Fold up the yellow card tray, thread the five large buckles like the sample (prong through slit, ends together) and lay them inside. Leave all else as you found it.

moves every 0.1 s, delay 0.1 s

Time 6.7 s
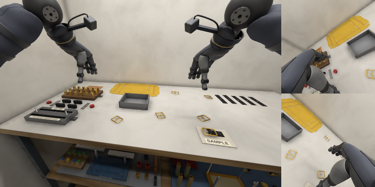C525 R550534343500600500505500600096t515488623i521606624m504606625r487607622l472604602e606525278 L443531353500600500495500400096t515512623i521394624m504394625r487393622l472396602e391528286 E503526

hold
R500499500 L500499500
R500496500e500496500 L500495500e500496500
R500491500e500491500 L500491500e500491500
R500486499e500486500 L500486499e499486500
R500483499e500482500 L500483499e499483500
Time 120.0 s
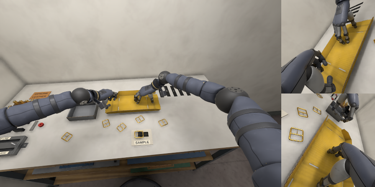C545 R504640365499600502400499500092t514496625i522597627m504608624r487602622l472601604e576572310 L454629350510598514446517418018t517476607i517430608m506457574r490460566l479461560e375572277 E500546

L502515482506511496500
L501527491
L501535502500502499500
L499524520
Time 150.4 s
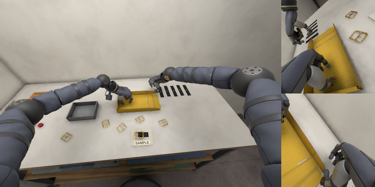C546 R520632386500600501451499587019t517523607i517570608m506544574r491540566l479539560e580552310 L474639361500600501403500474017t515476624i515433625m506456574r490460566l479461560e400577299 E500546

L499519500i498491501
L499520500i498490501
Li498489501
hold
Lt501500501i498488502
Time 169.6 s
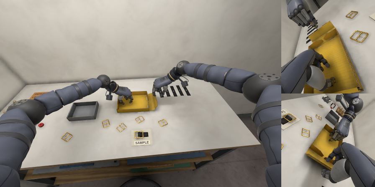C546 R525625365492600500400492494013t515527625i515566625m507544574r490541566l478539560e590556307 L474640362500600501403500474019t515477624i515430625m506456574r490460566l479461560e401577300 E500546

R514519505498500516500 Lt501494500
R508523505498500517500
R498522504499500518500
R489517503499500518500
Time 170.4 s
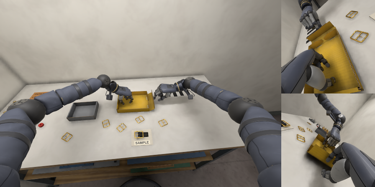C546 R523634365448585497415447495012t515527625i515565625m507544574r490541566l478539560e588579303 L474640362500600501403500474019t515477625i515430625m506456574r490460566l479461560e401577300 E500546

R484501503499500508500
R485500503499500507500i500503501 Li499494501
R487499503499500504500 Lt501493499
R489498503 Lt501493499
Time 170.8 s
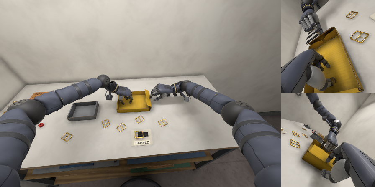C546 R517633365437577497423437495012t515527625i515565625m507544574r490541566l478539560e584583303 L474640362501600501403501474019t515477625i515431626m506456574r490460566l479461560e401577300 E500546

R489498503i499502501 Lt501493499i499494500
R490498504499500500500
R490499503 Lt501493499
R491500504500500499500i500501500
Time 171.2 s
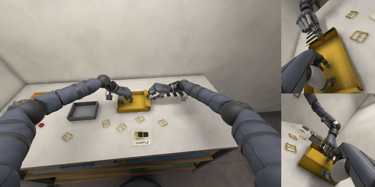C546 R512630365436577497424436495014t515527625i515567626m507544574r490541566l478539560e584583303 L474640362500600501403501474019t515476624i515430625m506456574r490460566l479461560e401577300 E500546

R493502504500500497500
R494502504500500494500i500500499
R496504504500500491500t500501499
R497504504500500490500i500499499
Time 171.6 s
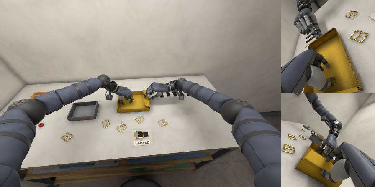C546 R509630365440580497421439495014t515526625i515568626m507544574r490541566l478539560e584581304 L474640362500600501403500474019t515476624i515429625m506456574r490460566l479461560e401577300 E500546

R497504504500500489500t501502500 Li500496501
R497505504500500489500t500503500i500497500
R498506504500500490500t501508499i501492499m500500499r500500499l501500499
R498506504500500490500m500500497r500500497l501500498 Li499497501
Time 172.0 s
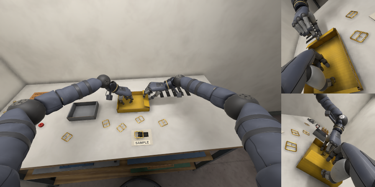C546 R508630364453588498412453494014t515527625i515568625m507544574r490541566l478539560e585575306 L474640362500600501403500474019t515476624i515429625m506456574r490460566l479461560e401577300 E500546

R498506504500500489500t500507498i501492498l500500497
R496507504500500488500t500506499i500495499m500500497r500500497
R496508504500500486500m500500497r500500497l500500498
R496508504500500486500t500502500i500499500m500500497r500500497l501501498
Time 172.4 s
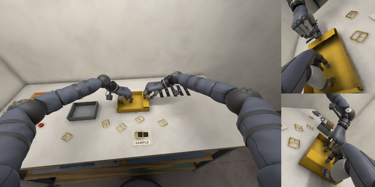C546 R508632365468595499405468494005t515532623i516561624m507544571r490540563l479540557e583569308 L474640362500600501403500474019t515477624i515430625m506456574r490460566l479461560e401577300 E500546

R497510504500500487500t500501500i500501500m500500497r500501498 Lt502493499
R497512503500500488500t500499500i500502500m500500499l500500499
R498513504500500488500m500500501r499500501 Li500497501
R499509504500500492500i499502501m500500502l500499501 Lt502492500
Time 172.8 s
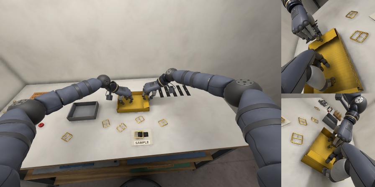C546 R508634365487599500401487494006t515531624i516561624m507544567r491541560l479540555e579563310 L474640362500600501403500474019t515477624i515430625m506456574r490460566l479461560e401577300 E500546

Rt500499500i499502501m500500503r500500502l500500502
R500504504499500499500r500500502
Ri500501500m499500502r500500502l501500502
Rm499500502r500500502
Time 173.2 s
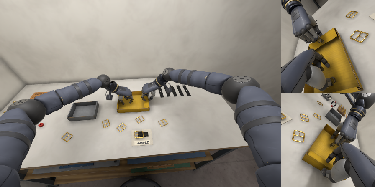C546 R508635365495600500400495494009t515530624i515563625m507544570r490541562l478540556e577561311 L474640363500600501403500474019t515476625i515429626m506456574r490460566l479461560e401577300 E500546

R501505504500500498500t501507499i501494499 Lt502493499
R501505504500500495500m501500500r500500499
R502505504m500500499r500500499l500500499
R502506504499500498500t500506498i501494498
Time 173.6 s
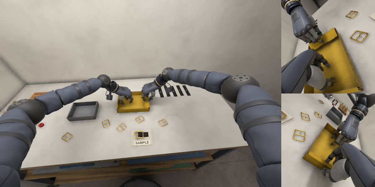C546 R508635365498600500400498494005t515533624i516562625m506544572r490541564l479540558e576560312 L474640362500600501403500474019t515476625i515430625m506456574r490460566l479461560e401577300 E500546

R503507504t500507498i501493498m500500499r500500499
R503507504t500507498i501492497m500500499l500500499 Li500498501
R502506504500500500500t501507498i501491497m500500498r500500499 Lt502493499
Ri502490497r500500499l500500499
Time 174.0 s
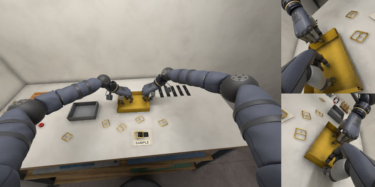C546 R509636365500600500400500494000t515537623i516560625m506544570r490541562l479540557e576560312 L474640362500600501403500474019t515476625i515430626m506456574r490460566l479461560e401577300 E500546

Rt501507498i502489496r500501498 Li499498501
Rt501508498i502488496m500500499l500501499
Rt501509498i502487496m500500499
Rt501510497i502486495m500500498l501501499
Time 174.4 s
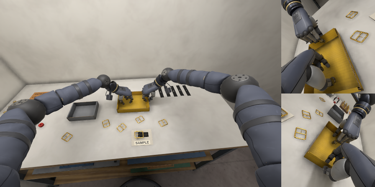C546 R509637365500600500400500494000t515537623i516559624m506544569r490541561l478540555e576560312 L474640362500600501403501475019t515477625i515430626m506456574r490460566l479461560e401577300 E500546

Rt501512496i502485494r500500499
Ri503488496m499498503r499498504 Li500498500
Rr499499505
Rr500499505 Lt502492498
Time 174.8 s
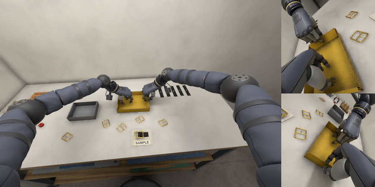C546 R509637365500600500400500494000t515538623i516559624m506543568r490541561l479541555e576560312 L474640362500600501403501475019t515477625i515430626m506456574r490460566l479461560e401577300 E500546

Ri502487495m500498503r500499505
Rm500498503
Rm500498503r500498503 Li499498501
Rt501511496m500498503r500498503
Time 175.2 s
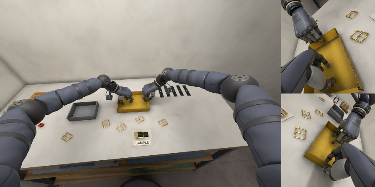C546 R509637365500600501400500494000t516538623i519560625m506540573r490539568l479541555e576560312 L474640362500600501403501475019t515477624i515430625m506456574r490460566l479461560e401577300 E500546

hold
hold
Lt502491500
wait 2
Lt502491499
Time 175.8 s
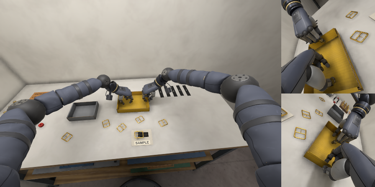C546 R509637365500600501400500494000t516538623i519560625m506538576r490537570l479541554e576560312 L474640362500600501403500475019t515476624i515430625m506456574r490460566l479461560e401577300 E500546

R501506503
R501508503
R501510503
R501513502
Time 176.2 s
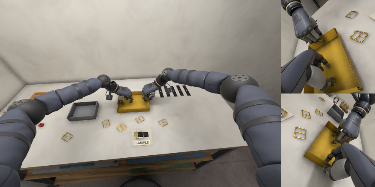C546 R509637365500600501400500494000t517539623i519559625m506538576r490537570l479541554e576560312 L474640362500600501403500475019t515476624i515430625m506456574r490460566l479461560e401577300 E500546

R501516502 Li500499501
R501518502
R501519502
R500518503
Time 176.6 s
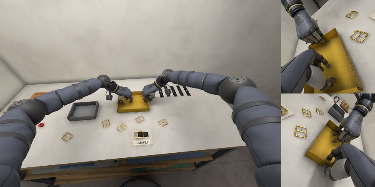C545 R509639365499600501400499494000t516539622i519556623m506538575r490537570l479541554e576561312 L474640363500600501403501474019t515476624i515430626m506456574r490460566l479461560e401577300 E500546

R500519503m500498503r500498503
R501521503m500499504
R501521503i501492497r501498503
R502521502i501491496m500501506r501499504 Li501500500
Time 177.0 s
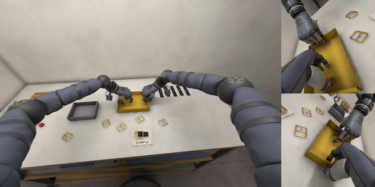C545 R509640366499600502400500494000t516537623i519553622m506537573r490535573l479541554e575562313 L474640363500600502403501474018t515476624i514429626m506456574r490460566l479461560e401578301 E500546

Rm500502508 Lt503492499
R502521502i500491496m500503509r500499504
Lt503493499
R502521502m500500505r500499504 L499526500i501501500
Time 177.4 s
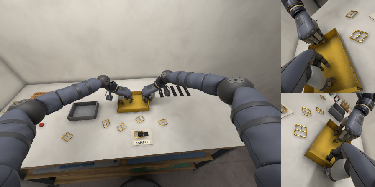C545 R508640366499600502400500494000t516536623i521552622m506538573r491534577l479541554e575562313 L474640363500600502403500474018t515476624i515429625m506456574r490460566l479461560e401577301 E500546

Rr500499504
Rm499500505
Rt501512496i499492496r499501505 Lt503494499i501500500
R501515503t501505498i500496498m500501503r500501502 L499522499t503495499
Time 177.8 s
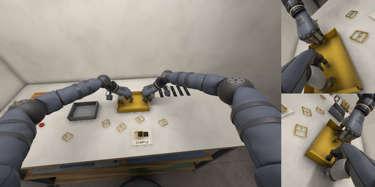C545 R509640366500600503400500494000t516536623i521552622m505537574r491532578l479541554e575563313 L474640363500600502403500474019t515476624i515429625m506456574r490460566l479461560e401577301 E500546

R500510504t500499500i500501500m501501500r500501500 L499518499
R500505505t500498500i501502500 L499514499t503496500
R500501504t499498500i500503500m500500501 L500510499i500500501
R500489503t500497500i501504501 L500497499
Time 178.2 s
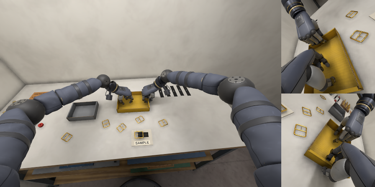C546 R508640365500600501400500494000t516534623i521554622m506538573r491532577l479541554e575562311 L474640362500600501403500474019t516476624i516428625m506456574r490460566l479461560e400577299 E500546

R500473502t499492501i499509502m500502501r500501499l500499502 L500482499t502497500
R500459500t499492501i497510502m500504501r500503495l500499503e507471500 L500463501t499503500
R500452498t499494501i497509502r500504493l500499504 L500451500t498505501
R500464498t500497500i496506501m500503500r499505492 L500463499t498504500
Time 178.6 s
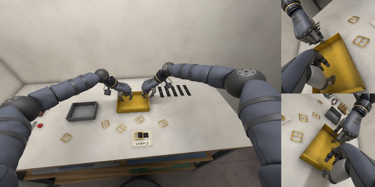C546 R509627364500600500400500494011t515526624i520564624m506541574r491535574l479540557e577554310 L474629361499600500403499475017t517474624i515428626m506456574r490460567l479461560e399573298 E500546

R500485500t500498500i497504501r500503496
Ri497502500r500502497 L500500501t499501500
Rr500501499l500499501
hold
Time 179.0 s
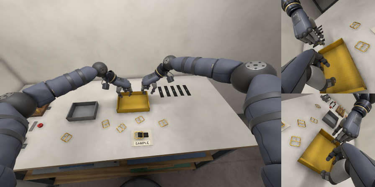C546 R509620364500600500400500494017t515524624i516569625m506543574r490539568l479540559e578548309 L474622361499600500403499475020t516477624i515428626m506456574r490460567l479461560e398569299 E500546

Rr500501499
hold
R500500498
R500500497
